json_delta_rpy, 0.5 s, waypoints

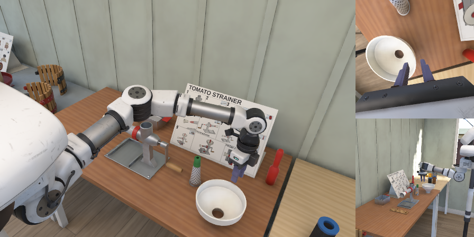R 731 -331 148, -11 3 -99, 97 -22 -11, 30. Base. Camera 78 -457 814, 71 41 -57, 52 -85 4

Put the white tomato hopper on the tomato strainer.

{"arm": {"position": {"x": -6.8, "y": 0.3, "z": -58.5}, "rotation": {"roll": 0.0, "pitch": 0.0, "yaw": -0.1}}}
